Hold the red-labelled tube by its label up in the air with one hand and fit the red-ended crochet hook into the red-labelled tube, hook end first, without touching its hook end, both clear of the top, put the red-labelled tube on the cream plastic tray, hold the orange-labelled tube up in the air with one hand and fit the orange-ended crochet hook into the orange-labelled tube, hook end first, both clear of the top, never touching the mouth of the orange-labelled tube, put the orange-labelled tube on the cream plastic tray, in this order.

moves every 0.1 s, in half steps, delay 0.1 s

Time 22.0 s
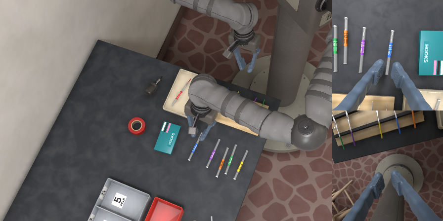C567 R520898446505597476413516547014e447831508 L477896379488597477411500546014e559815353

L558512372500488500500
L551522387500490500500
L542532405498492499500
L529538436
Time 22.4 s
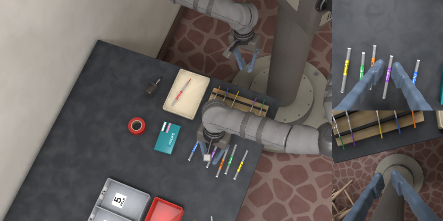C567 R520898446505597477413516547014e447831508 L487898359489597477409499541014e572815349

L517538466
L506526487500498500500
L502514496
hold
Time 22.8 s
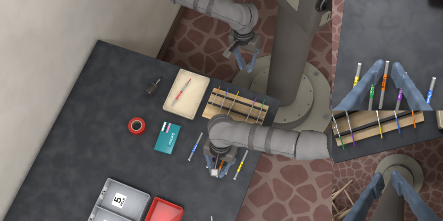C567 R520898446505597477413516547014e447831508 L489904353490597476408500539014e574818349

hold
hold
L500508500
L500516500
L500526500
